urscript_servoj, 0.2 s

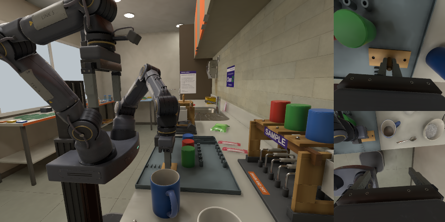R joints -18 -19 -21 96 -27 100 -8, 260 -385 304, 0 0 -100, 0 -100 0, 110. L joints -46 68 12 64 -25 67 66, 394 -234 40, 0 0 -100, 0 -100 0, 13. Torso joints 533. Base. Camera 469 -768 341, -14 97 -18, 99 13 -3
servoj([-0.3129, -0.3340, -0.3678, 1.6705, -0.4770, 1.7495, -0.1318]) # right
rq_move(0) # right
servoj([-0.8115, 1.1823, 0.2070, 1.1146, -0.4328, 1.1766, 1.1503]) # left
rq_move(225) # left
set_torso([0.533])
set_base([0.000, 0.000, 0.0000])

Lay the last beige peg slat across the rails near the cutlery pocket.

servoj([-0.8220, 1.1418, 0.2142, 1.0854, -0.4172, 1.2439, 1.1386]) # left
rq_move(255) # left
set_base([0.000, 0.000, 0.0001])
